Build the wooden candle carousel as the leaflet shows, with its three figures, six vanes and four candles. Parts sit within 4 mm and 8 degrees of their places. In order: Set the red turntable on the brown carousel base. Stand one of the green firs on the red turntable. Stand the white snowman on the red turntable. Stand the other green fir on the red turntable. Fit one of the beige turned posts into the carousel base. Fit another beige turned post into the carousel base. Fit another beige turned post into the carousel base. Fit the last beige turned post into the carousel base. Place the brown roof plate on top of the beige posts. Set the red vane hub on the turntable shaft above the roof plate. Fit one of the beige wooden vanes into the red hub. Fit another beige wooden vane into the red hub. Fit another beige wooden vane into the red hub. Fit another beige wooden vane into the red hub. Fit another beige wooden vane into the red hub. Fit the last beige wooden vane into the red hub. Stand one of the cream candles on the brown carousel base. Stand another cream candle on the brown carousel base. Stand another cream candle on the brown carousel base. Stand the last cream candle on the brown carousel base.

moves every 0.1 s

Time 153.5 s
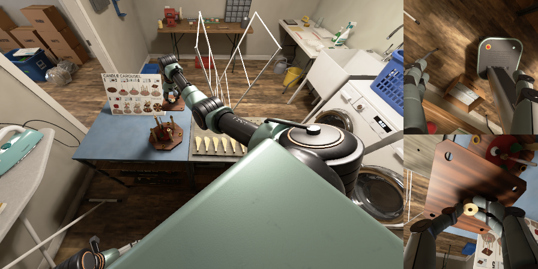C555 R458634405492599514410499456013t500482645i512511646m488512646e506585331 L422667226496600498581504558126t500575645i512426647m488426647e468618161

R500508499
hold
hold
hold
hold
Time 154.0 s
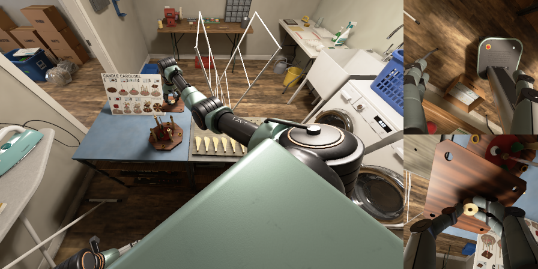C555 R457637405492599514410499456013t500482645i512511646m488512646e506585330 L422667226496600498581504558126t500575645i512426647m488426647e467618161

hold
hold
R502498499
hold
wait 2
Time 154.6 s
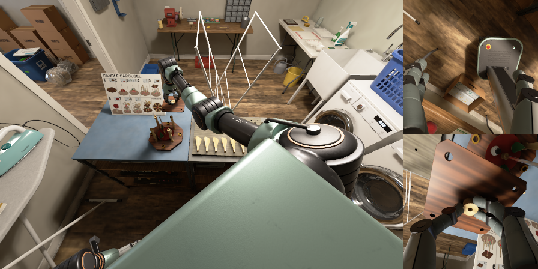C555 R457637405492599514410499456013t500482645i512511646m488512646e506585330 L421667226496600498581504558126t500575645i512426647m488426647e467618161

R497499495
R493499489
R486500480
R479500473i500491497m500488495
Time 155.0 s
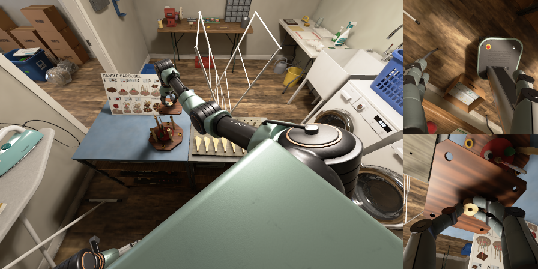C555 R453637400492599514410499456013t500482645i512511646m488512646e504588327 L421667226496600498581504558126t500575645i512426647m488426647e467618161

R476500469500501499500
R474499467
R475500468
R477500470
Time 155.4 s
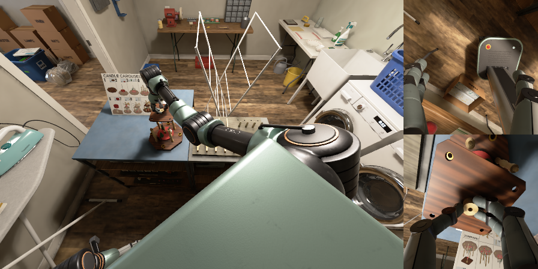C555 R442638387493599514410500456013t500482645i512511646m488512646e498592320 L422667226497600498581504558126t500575645i512426647m488426647e468618161

R485502480
R492503488499500500500
R497502494
hold
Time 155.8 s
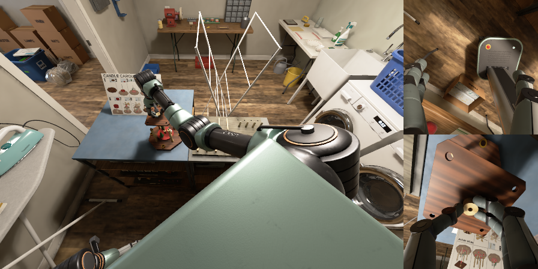C555 R438639382493599513410499456013t500482645i512511646m488512646e495593316 L422667226497600498581504558126t500575645i512426647m488426647e468618161

hold
hold
R502499500
R502501500
R501502499
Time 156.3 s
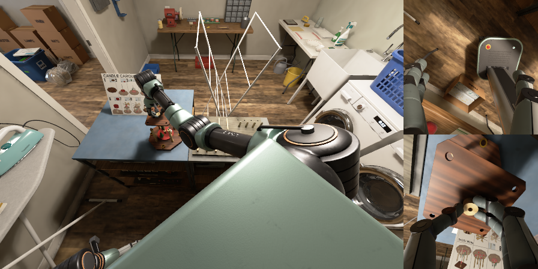C555 R438640382493599513410499456013t500482645i512511646m488512646e495593316 L421667226496600498581504558126t500575645i512426647m488426647e468618161

R501502499
R501502499
R501503499
hold
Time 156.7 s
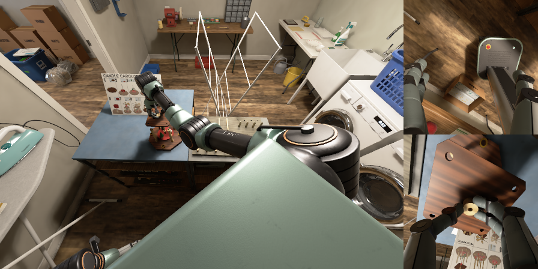C555 R438641382493599513410499456013t500482645i512511646m488512646e495593316 L421667226496600498581504558126t500575645i512426647m488426647e468618161

hold
hold
R501502499
R501506499
R502510499
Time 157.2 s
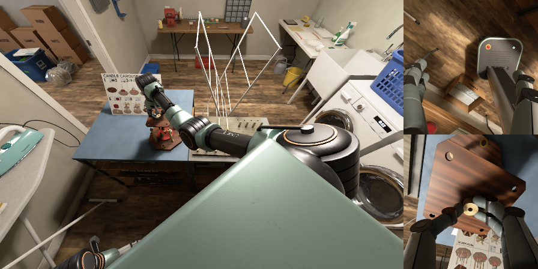C555 R438643382493599513410499456013t500482645i512511646m488512646e495594316 L421667226496600498581504558126t500575645i512426647m488426647e468618161

R502511499
R502512499
R502511500
R502509499
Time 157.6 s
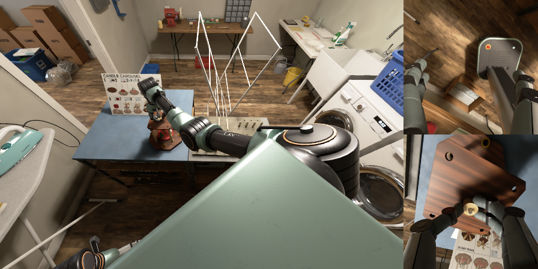C555 R438648382493599513410499456013t500482645i512511646m488512646e496595316 L421667226496600498581504558126t500575645i512426647m488426647e468618161

R501506499501500501500
R501505499
R501504499
hold
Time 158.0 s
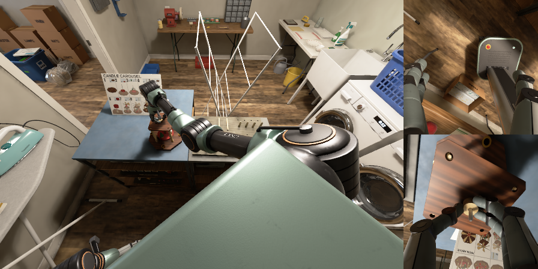C555 R438651382492599514410499456013t500482645i512511646m488512646e497596315 L421667226496600498581504558126t500575645i512426647m488426647e467618161

hold
hold
R501501499
R501504499
R501505499
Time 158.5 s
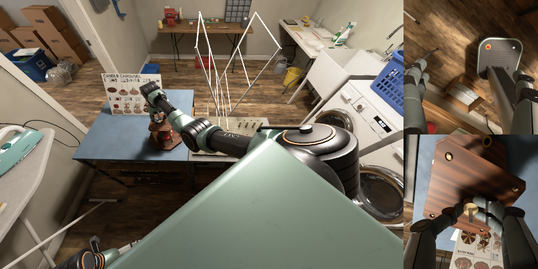C555 R438652382492599514410499456013t500482645i512511646m488512646e497596315 L421667226496600498581504558126t500575645i512426647m488426647e468618161

R501504499
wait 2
Rt500510496i500493497m500490496
Rt500503499i500498499m500497499
Rt500499500i500501500m500501500
Rt500498500i500502500m500502500
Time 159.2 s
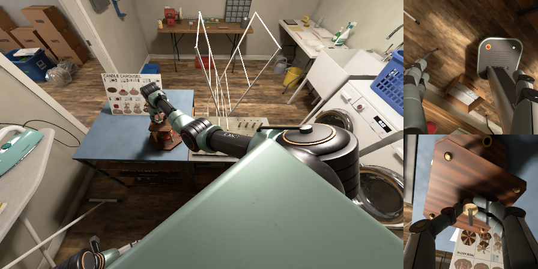C555 R438653382492599514410499457015t500480645i512512646m488513646e497596315 L421667226497600498581504558126t500575645i512426647m488426647e467618161

Rt500497500i500504500m500503500
Rt500496500i500505500m500504500
Rt500493500i500513501m500510500
Rt500497500i500514501m500511500
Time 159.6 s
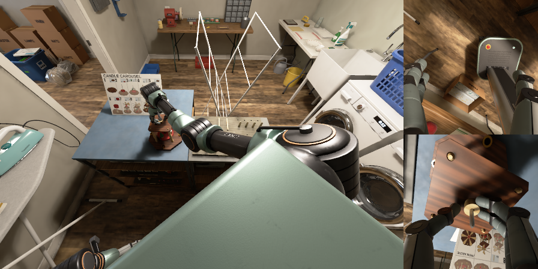C555 R438654382492599514410499456027t500475645i512518645m488520646e497596315 L421667226496600498581504558126t500575645i512426647m488426647e467618161

R501500499i500515501m500507500
Ri500512501m500502500
R501500499
R501495499i500507502
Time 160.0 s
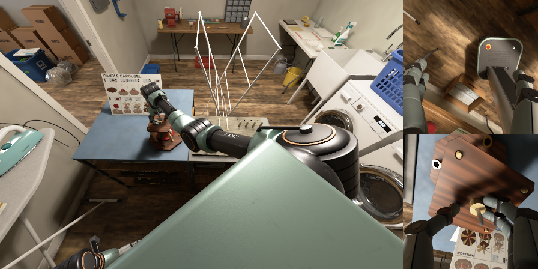C555 R438653382492599514410499456035t500475645i512528646m488525646e497596315 L421667226496600498581504558126t500575645i512426647m488426647e467618162

R502488498i500505502
R506482496499499500500i500498501
R512481493498498501500t500494500i500500499m500506500
R524486491496498502500t500485500i500508499m500514500
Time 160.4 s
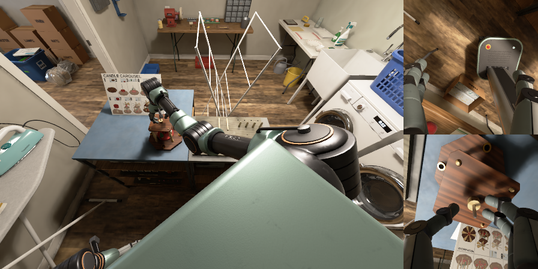C555 R442647380491599512411497455040t500472645i512530647m488527646e499598314 L422667226497600498581504558126t500575645i512426647m488426647e468618161

R534494490494499502500t500482500i500513499m500518500
R538498496494505502500
R538499502495510502500
R529499504497509501500i500503500
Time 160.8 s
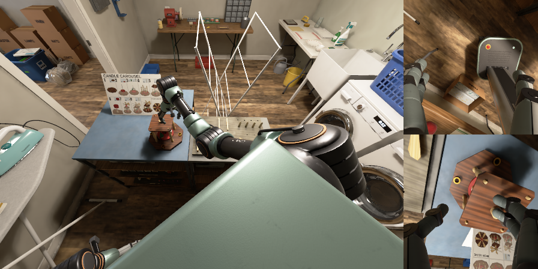C555 R457646379488599505408491463069t500456645i512542646m488542646e509607314 L421667226496600498581504558126t500575645i512426647m488426647e467618161

R517498502498506500500m500501500
R508498500
R502499499
hold
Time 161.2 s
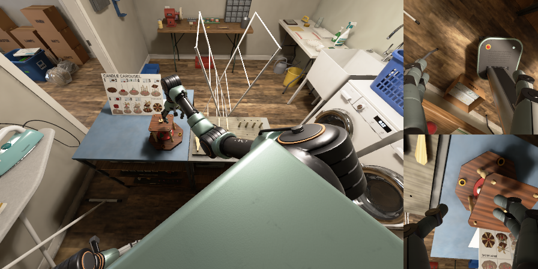C555 R460646379489599504406491467070t500456645i512543646m488543646e513608315 L421667226496600498581504558126t500575645i512426647m488426647e467618161

hold
hold
hold
R500497499 L501497499
R500491499e500492501 L501491499e500493501
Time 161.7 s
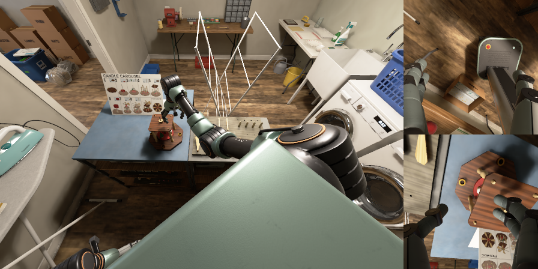C555 R460645379489599504406491467070t500456645i512543646m488543646e512608315 L421666226496600498581504558126t500575645i512426647m488426647e467618161

R501483499e500483501 L501484499e500484501
R501476499e500478501 L500477499e499479501
R501474499e500478501 L501474499e498480501
R501475499e499478501 L501475500e498481501
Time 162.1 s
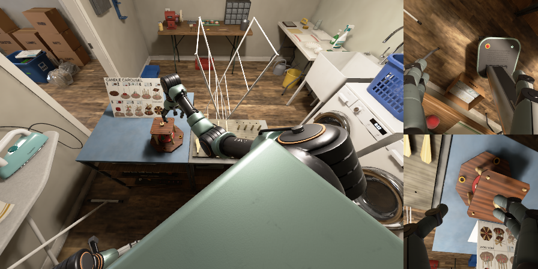C555 R460644379488599505406491467070t500456645i512543646m488543646e512609315 L422665226496600498581504558126t500575645i512426647m488426647e467619161

R501477499e500479501 L500478500e499480501
R501479499e500479501 L500480499e500480501
R500480499e500479500 L501480499e500480500
R501481499e500480500 L501481499e500480501
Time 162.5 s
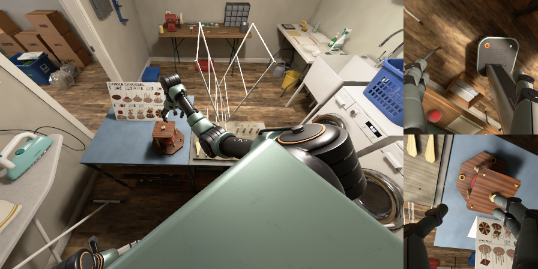C555 R460644379489599504406491467070t500456645i512543646m488543646e512609315 L422665226497600498581504558126t500575645i512426647m488426647e467620161

R501485499e501480499 L501485499e501479501
hold
hold
hold
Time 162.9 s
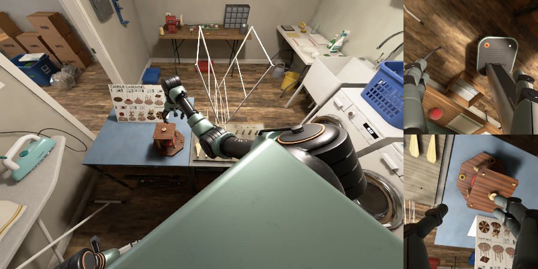C555 R460646379489599504406491467070t500456645i512543646m488543646e512608315 L422667226497600498581504558126t500575645i512426647m488426647e468618162

R500497500
hold
R502499499500501500500
R506501498500502500500
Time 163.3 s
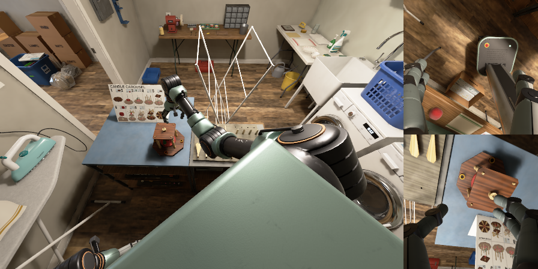C555 R461646379489599504406491467070t500456645i512543646m488543646e513608315 L422667226497600498581504558126t500575645i512426647m488426647e468618161

R513504497500504500500
R525510495499508499500
R537515493499512499500
R544518491500514499500
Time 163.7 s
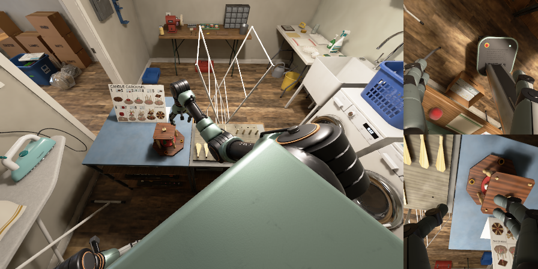C555 R472651377490599505402491481070t500456645i512543646m488543646e521613312 L422667226497600498581504558126t500575645i512426647m488426647e468618161

R547519491500515498500
R548521490499516497500
R548521490500515497500
R546519490501514497500
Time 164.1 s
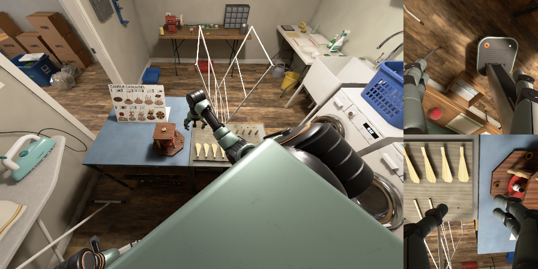C555 R493661373496600507400495503070t500456645i512543646m488543646e538620307 L421667226496600498581504558126t500575645i512426647m488426647e467618161

R546519490501515497500
R547520490500515497500
R547519490501514498500
R548519489501514497500
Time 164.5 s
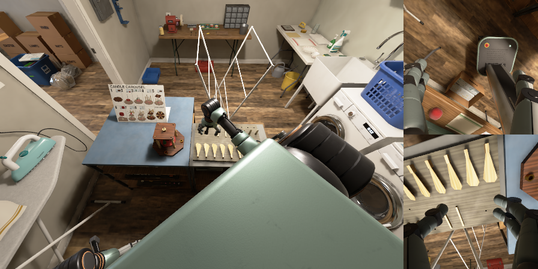C555 R513669369501600509403499525070t500456645i512543646m488543646e558621302 L421667226497600498581504558126t500575645i512426647m488426647e467618162

R547519489501514497500
R547520489501514497500
R547519489502514497500
R547519489502514497500
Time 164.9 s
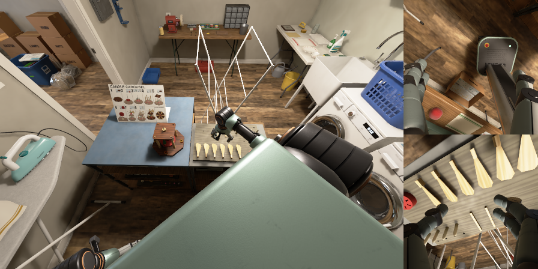C555 R534678364508599510411503545070t500456645i512543646m488543646e577616297 L421667226496600498581504558126t500575645i512426647m488426647e467618162

R546518489502514497500
R547518489502514497500
R547518488502514497500
R548518488503515498500
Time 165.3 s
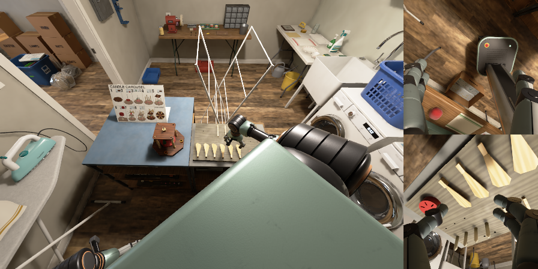C555 R554687359514598510423504563070t500456645i512543646m488543646e592608294 L421667226496600498581504558126t500575645i512426647m488426647e467618162

R546518489503514498500
R547518489503514498500
R547517488503515499500
R545516488504514499500
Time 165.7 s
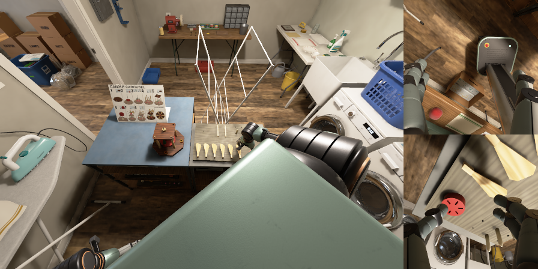C555 R575695355519598511439503579070t500456645i512543646m488543646e602598292 L421667226496600498581504558126t500575645i512426647m488426647e467618162

R539514490504512499500
R529510492503509500500
R517505495501506500500
R507502497
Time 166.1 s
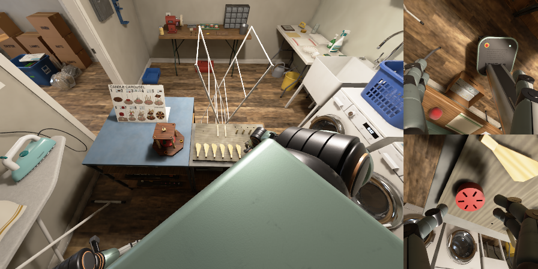C555 R586699352520597512449500586070t500456645i512543646m488543646e606594291 L421667226496600498581504558126t500575645i512426647m488426647e467618162

R501500499
hold
hold
hold
R500499499501500500500
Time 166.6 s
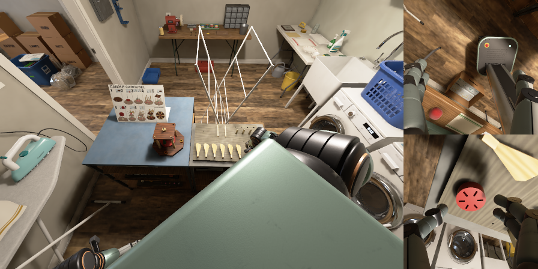C555 R586699352521597512449500586070t500456645i512543646m488543646e606594291 L421667226496600498581504558126t500575645i512426647m488426647e467618162

R500501500
R501506501
R502512502
R504518502
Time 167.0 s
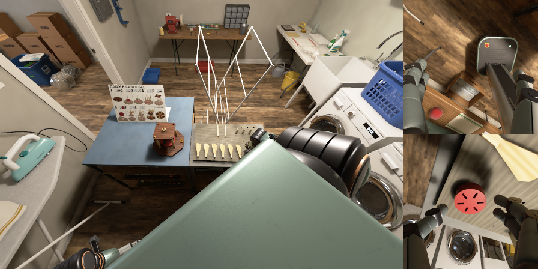C555 R587703353520597513449500586070t500456645i512543646m488543646e604597290 L421667226496600498581504558126t500575645i512426647m488426647e467618162

R504519502
R503515501
R501509501
hold
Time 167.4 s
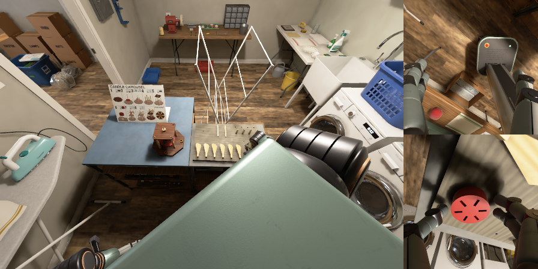C555 R588709354520597513449500586070t500456645i512543646m488543646e599603288 L421667226496600498581504558126t500575645i512426647m488426647e467618162

hold
hold
Rt500505500i500495500m500495500
R500499499
Rt500505500i500495500m500495500
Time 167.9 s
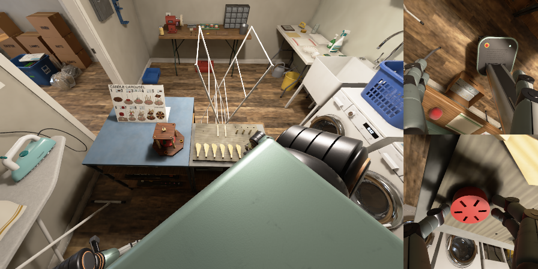C555 R588709354521597513449500586062t500460645i512539646m488539646e599603288 L421667226496600498581504558126t500575645i512426647m488426647e467618162

Rt500505500i500495500m500495500
Rt500505500i500495500m500495500
Rt500505500i500495500m500495500
Rt500505500i500495500m500495500
Rt500501500i500500501m500499500
Rt500504500i500497500m500497500
Rt500509498i500494499m500494499
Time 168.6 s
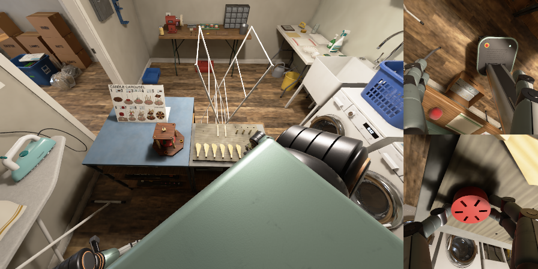C555 R588709354521597513449500586053t500464646i512535647m488535647e599603288 L421667226496600498581504558126t500575645i512426647m488426647e467618162

Rt500512497i500491498m500491498
Rt500511498
R499497499t500511498i500491498m500490498
R499494499
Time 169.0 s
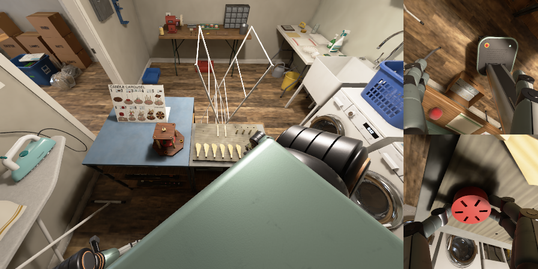C555 R588709353521597513449500586051t500466645i512533646m488534646e600603288 L421667226496600498581504558126t500575645i512426647m488426647e467618162

R500491499m500491499
R500487500
R500487500
R499489499
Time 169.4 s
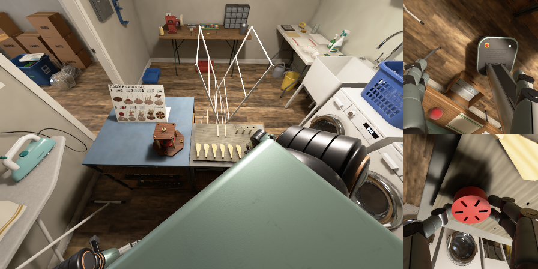C555 R588704354521597513449500586051t500466645i512533646m488534647e603599289 L421667226496600498581504558126t500575645i512426647m488426647e467618162

R499493499
hold
hold
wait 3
R498499500
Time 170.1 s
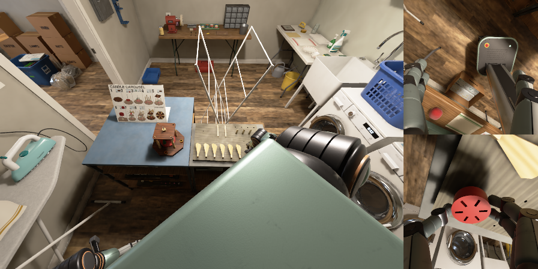C555 R588703353521597513449500586051t500466645i512533646m488534647e604597290 L421667226496600498581504558126t500575645i512426647m488426647e467618162

hold
hold
hold
R494497500499498500500
R487494502499495500500
